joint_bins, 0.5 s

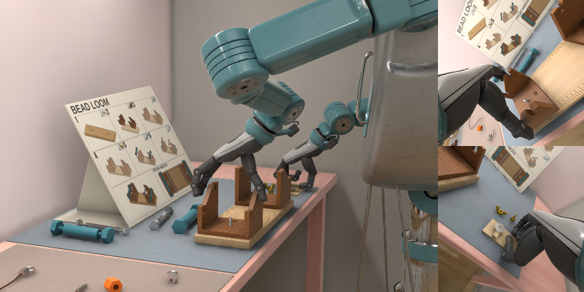R joints -8 46 -20 108 15 -47 38, 375 -325 2, 0 0 -100, 100 1 0, 10, tips 18 31 106, 17 70 108, 6 44 74. L joints 73 27 -110 115 24 -88 98, 399 111 91, -1 20 -98, -100 1 2, 96, tips 15 24 116, 21 -117 118, 4 -118 119. Torso joints 395. Base. Camera -91 1437 471, 36 -92 -19, -93 -36 0

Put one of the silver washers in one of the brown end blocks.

128 128 128 128 128 128 128 19 128 129 128 129 126 128 127 128 123 128 128 128 128 128 128 128 255 128 128 128 128 128 128 128 128 128 128 128 128 128
